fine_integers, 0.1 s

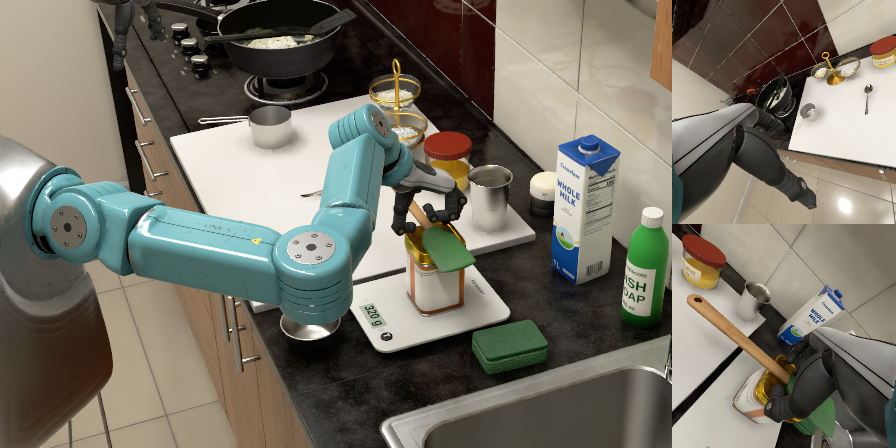R 435 -549 118, 0 0 -100, 70 -72 0, 23, tips 16 20 107, 16 74 108, 6 43 73. L 495 -26 314, 0 0 -100, -100 0 0, 96, tips 15 12 123, 21 -106 124, 4 -106 125. Camera -863 -1063 1056, 74 38 -55, 42 -90 -6
43533,-54878,11849,29074,11829,-11,2349,1627,2019,10688,1633,7413,10781,647,4323,7301,49482,-2628,31376,22227,-22189,-4,9600,1519,1195,12311,2118,-10565,12424,409,-10618,12530

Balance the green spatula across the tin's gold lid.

43534,-54877,14349,29076,11824,-9,3740,1527,1119,11288,1533,8313,11381,648,4317,7345,49476,-2622,31380,22226,-22190,-3,9600,1519,1194,12311,2118,-10565,12424,409,-10618,12530
